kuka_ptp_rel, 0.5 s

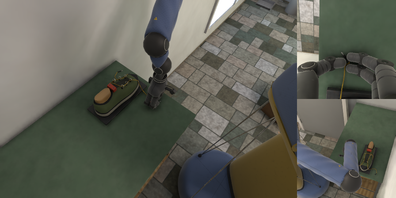R joints 88 50 -124 124 -59 -21 101, 525 -281 1, 1 1 -100, 53 85 1, 0, tips 0 -12 157, 15 10 159, -15 10 159. Torso joints 821. Base. Camera 585 218 792, -2 -54 -84, -100 -4 5

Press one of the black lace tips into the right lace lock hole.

GRIP(0.2)
SET_thumb({thumb_x 0.0, thumb_y 0.0, thumb_z 0.9})
SET_index({index_x 0.0, index_y 0.1, index_z 0.6})
SET_middle({middle_x 0.0, middle_y -3.1, middle_z 0.7})
